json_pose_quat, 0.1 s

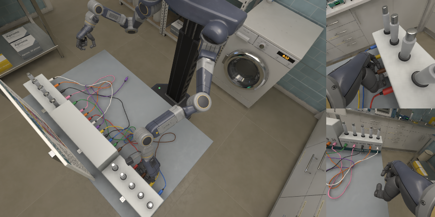R 437 -373 125, 15 39 -91, 93 -37 -1, 14, tips 17 26 107, 17 68 108, 7 44 74, -10 41 66, -21 39 60. L 706 380 45, 35 -12 -93, 3 -99 14, 7, tips 17 -31 107, 19 -61 108, 7 -45 63, -10 -43 56, -23 -42 51. Base. Camera 804 471 982, -41 -26 -88, -68 73 10
{"right": {"position": [0.437, -0.373, 0.125], "rotation": [0.122, -0.810, -0.546, -0.176], "gripper": 0.014, "thumb": [0.017, 0.026, 0.107], "index": [0.017, 0.068, 0.108], "middle": [0.007, 0.044, 0.074], "ring": [-0.010, 0.041, 0.066], "little": [-0.021, 0.039, 0.060]}, "left": {"position": [0.706, 0.380, 0.045], "rotation": [0.064, 0.982, 0.027, 0.178], "gripper": 0.007, "thumb": [0.017, -0.031, 0.107], "index": [0.019, -0.061, 0.108], "middle": [0.007, -0.045, 0.063], "ring": [-0.010, -0.043, 0.056], "little": [-0.023, -0.042, 0.051]}, "base": [0.000, 0.000, 0.000]}

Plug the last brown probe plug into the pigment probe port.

{"right": {"position": [0.435, -0.355, 0.121], "rotation": [0.135, -0.761, -0.612, -0.169], "ring": [-0.010, 0.041, 0.065]}, "left": {"position": [0.704, 0.381, 0.055], "gripper": 0.011, "thumb": [0.017, -0.029, 0.107], "index": [0.018, -0.065, 0.108], "middle": [0.007, -0.044, 0.069], "ring": [-0.010, -0.042, 0.060], "little": [-0.022, -0.039, 0.054]}}
